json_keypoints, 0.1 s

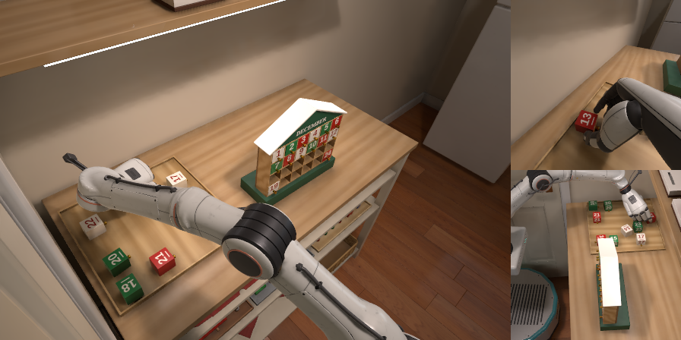R 874 231 51, 48 17 -86, 33 -94 -1, 31, tips 21 30 177, 21 103 178, 9 62 105, -14 57 94, -30 56 85. Base. Camera 89 345 852, 55 -44 -71, -58 -81 6
{"arm": {"points": [816.5, 209.9, 154.5, 865.4, 254.9, 51.4, 882.3, 206.7, 51.1], "thumb": [21.0, 29.9, 176.9], "index": [21.3, 102.8, 178.3], "middle": [9.3, 61.6, 105.0], "ring": [-13.8, 57.2, 93.7], "little": [-30.3, 55.6, 84.8]}, "base": [0.0, 0.0, 0.000]}

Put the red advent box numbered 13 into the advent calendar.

{"arm": {"points": [816.9, 209.8, 149.0, 866.2, 255.0, 46.2, 883.1, 206.7, 45.8], "thumb": [21.0, 29.6, 177.0], "index": [21.2, 103.0, 178.3], "middle": [9.3, 61.6, 105.1], "ring": [-13.8, 57.2, 93.8], "little": [-30.0, 55.6, 84.9]}}
